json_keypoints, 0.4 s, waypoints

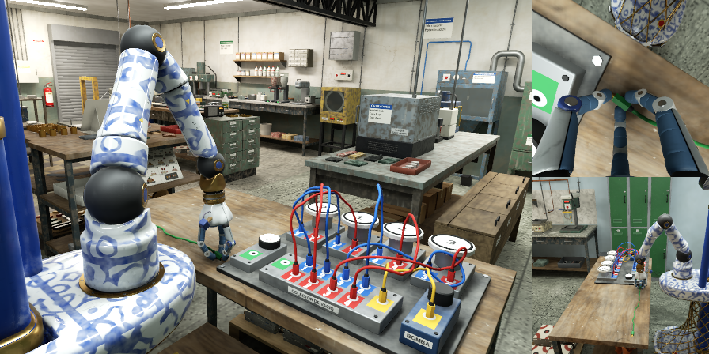R 373 60 877, 0 -11 -99, 0 99 -11, 20, tips 0 -22 147, 14 8 147, -14 8 147. Base. Camera -281 -651 1363, 74 62 -26, 65 -76 3
{"arm": {"points": [373.3, 74.1, 995.8, 372.8, 40.3, 878.9, 372.9, 80.4, 874.3], "thumb": [0.0, -22.3, 146.6], "index": [14.5, 8.0, 146.6], "middle": [-13.7, 7.6, 146.9]}, "base": [0.0, 0.0, 0.000]}

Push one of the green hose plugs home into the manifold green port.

{"arm": {"points": [372.5, 111.3, 986.7, 371.7, 52.1, 881.6, 371.6, 73.8, 872.1], "thumb": [0.0, -18.8, 145.7], "index": [10.7, 6.1, 144.5], "middle": [-9.0, 4.8, 144.5]}, "base": [-0.1, -0.2, 0.000]}
